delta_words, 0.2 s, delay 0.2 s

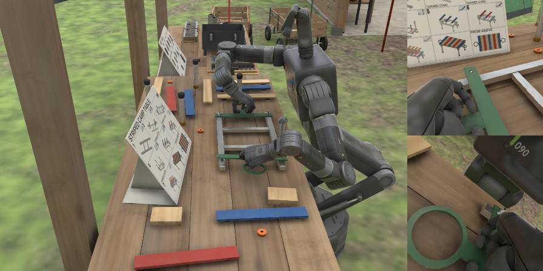R 177 893 1719, -1 100 1, 100 1 -1, 13, tips 17 27 107, 18 65 108, 6 45 62, -10 43 56, -22 42 51. L 175 870 1292, -4 84 55, 100 5 0, 13, tips 17 -27 108, 18 -65 108, 6 -45 62, -10 -43 56, -22 -42 50. Base. Camera 1717, -1 51 86, 100 1 0

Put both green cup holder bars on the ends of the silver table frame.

R up 1 close 13t500509496i502490496m500499501r500500500l501499500 L right 1 down 9 tipaway 0 close 13t502491495i501510496m500500500r500500500l500500500
